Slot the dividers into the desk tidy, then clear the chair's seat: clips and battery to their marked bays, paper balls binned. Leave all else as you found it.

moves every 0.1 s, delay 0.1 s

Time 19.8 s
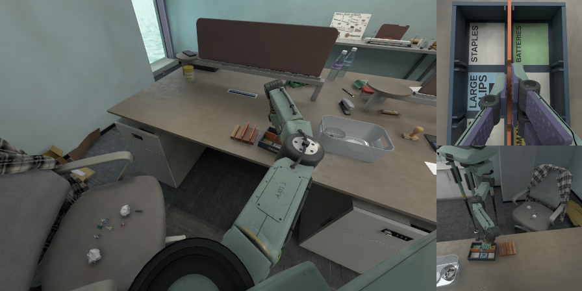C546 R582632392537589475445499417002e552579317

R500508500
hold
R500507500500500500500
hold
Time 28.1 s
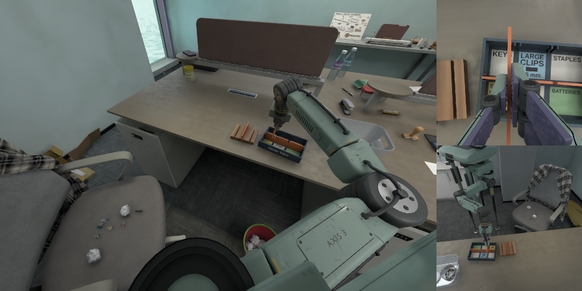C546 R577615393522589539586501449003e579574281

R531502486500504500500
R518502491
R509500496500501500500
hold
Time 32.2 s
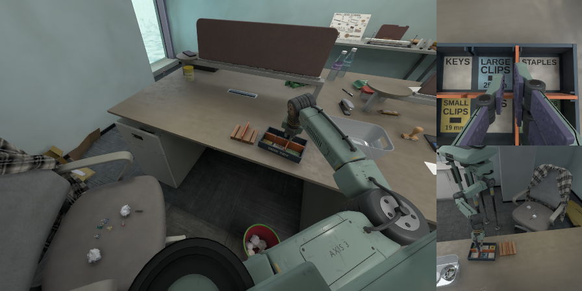C546 R587627392524589538584500445011e579580280

R494477503
R485468506500499500500e497481506
R470475512500497500500e494482513
R458486516500496500517
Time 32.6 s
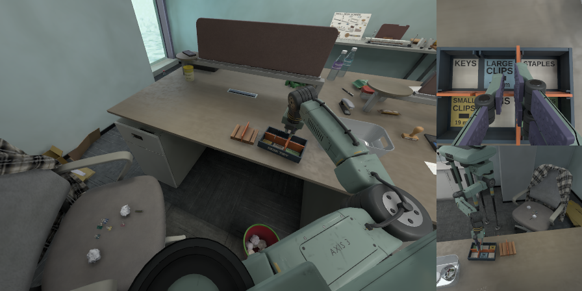C546 R582618394524589538584501446011e578575283

R450496519500495500500
R450498520500495499500
R448499520500495499500
R447500521500495500500e484496526
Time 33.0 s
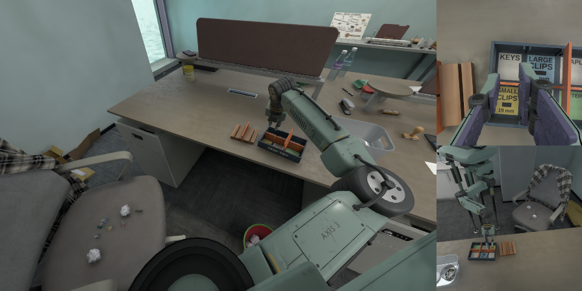C546 R562615402522589539588500452028e572573293

R450500520501495500500e483495526
R453499519501495500500
R463500514
R477500509500498500500
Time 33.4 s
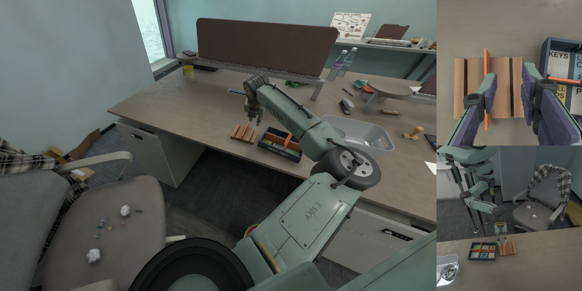C546 R540615411519589541591500458028e565572304

R489500504
hold
hold
hold
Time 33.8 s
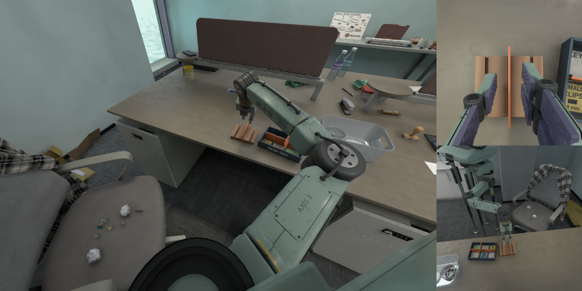C546 R537615412519589541591500459028e564572305

R500508500500500501490
R500516500
R500525499500499500500
R500529499
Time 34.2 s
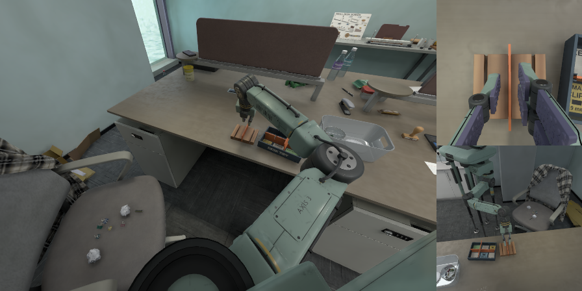C546 R537623411518589542592500460018e565575305

R500528500e501511499
R500524500
R500516500
R500511499
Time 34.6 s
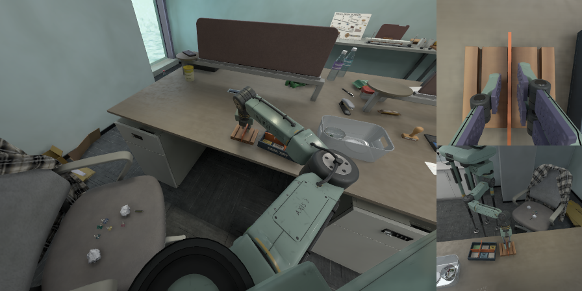C546 R537631412518589542592500460018e565580304

R500504500
R500502500
hold
hold
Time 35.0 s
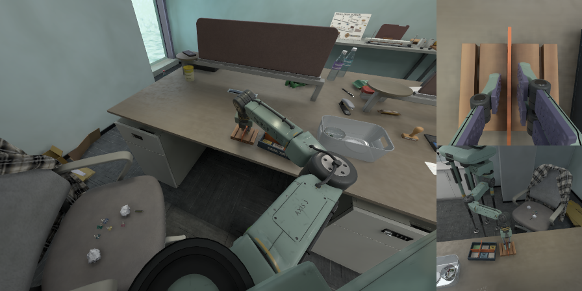C546 R537633411518589542592500460018e565581304

R500499500500500500482
hold
hold
hold
hold
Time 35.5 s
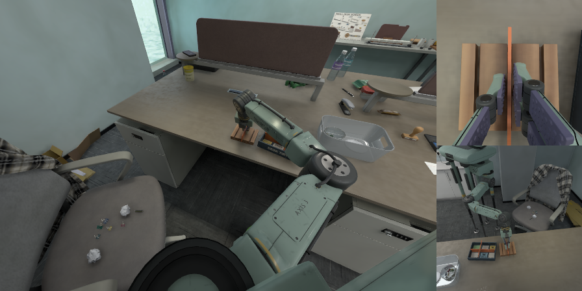C546 R537632411518589542592500460003e565581304

hold
hold
hold
hold
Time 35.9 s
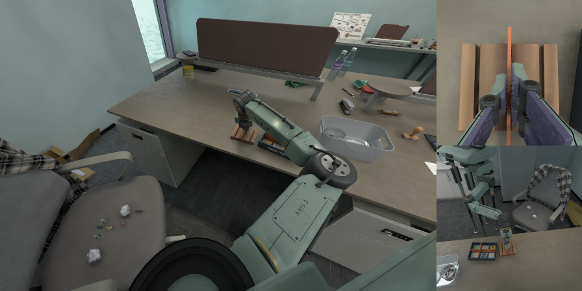C546 R537632411518589542592500460003e565581304

hold
R500497500
R500491500
R500479500
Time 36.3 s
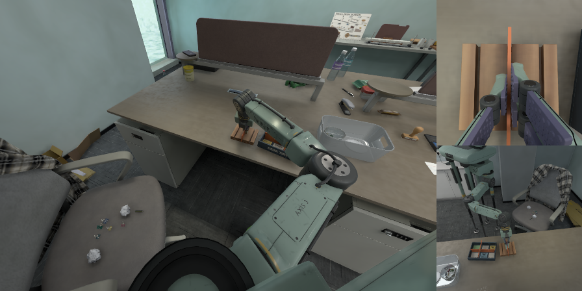C546 R537630411518589542592500460003e565580304

R501469500
R505462498500501500500
R511464495500502500500e503480495
R525474490500504500500e509485487
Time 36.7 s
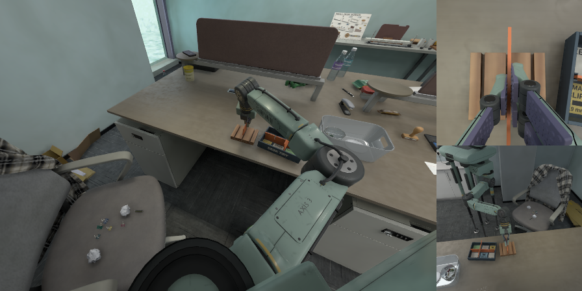C546 R539617411519589542591500459003e566573303

R538488486500505500500e514494480
R547498483500506500500e517501475
R550502481500506500500e517501473
R550503480499506500500
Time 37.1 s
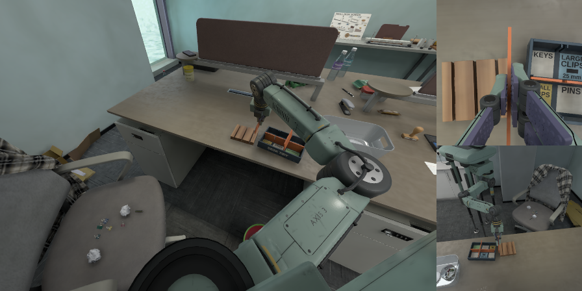C546 R557614404522589540587500452003e572572294

R546503481499506500500
R534503486500505500500
R522502491500504500500
R511500496
